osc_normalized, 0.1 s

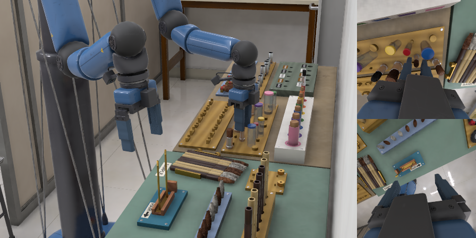R 520 -390 200, 12 0 -99, 0 -100 0, 94. L 529 84 53, -1 0 -100, -4 -100 0, 26. Base. Camera 1201 -1242 704, -52 76 -39, 83 56 -2

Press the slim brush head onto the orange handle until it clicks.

[0.000, 0.000, 0.000, 0.000, 0.000, 0.000, -1.00, 0.000, -0.003, -0.048, 0.000, 0.000, 0.000, 0.44, 0.000, 0.000, 0.000]
